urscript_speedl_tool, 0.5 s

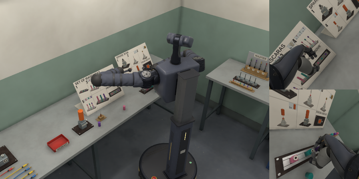R 154 1401 2083, -7 100 1, 1 -1 100, 9, tips 17 30 106, 18 64 108, 6 44 73, -10 40 66, -21 39 59. L -150 1325 1889, 1 100 0, 45 0 -89, 31, tips 15 -24 125, 24 -70 125, 7 -70 125, -10 -41 66, -22 -39 60. Base. Camera 1494, 0 59 81, 100 0 0

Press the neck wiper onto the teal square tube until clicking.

speedl(in_tool([0.000, 0.000, -0.003, 0.02, -0.13, 0.00]), a=5) # right
rq_move(231) # right
set_thumb([0.000, 0.000, 0.000]) # right
set_index([0.000, 0.000, 0.000]) # right
set_middle([0.001, -0.001, 0.002]) # right
set_ring([0.000, 0.000, 0.000]) # right
set_little([0.000, 0.000, 0.000]) # right
speedl(in_tool([0.000, 0.000, 0.000, 0.00, 0.00, 0.00]), a=5) # left
rq_move(173) # left
set_thumb([0.000, 0.000, 0.000]) # left
set_index([0.000, 0.000, 0.000]) # left
set_middle([0.000, 0.000, 0.000]) # left
set_ring([0.000, 0.000, 0.000]) # left
set_little([0.000, 0.000, 0.000]) # left
set_base([0.000, 0.000, 0.000])
